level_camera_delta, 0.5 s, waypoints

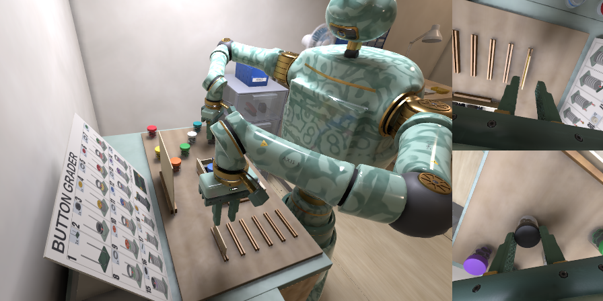R -15 489 858, 0 100 0, -38 0 -92, 37. L 33 422 369, 0 100 0, -92 0 -39, 26. Base. Camera 552, 5 55 83, 100 -9 0

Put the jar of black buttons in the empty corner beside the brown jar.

R511443437500500500497 L500500500
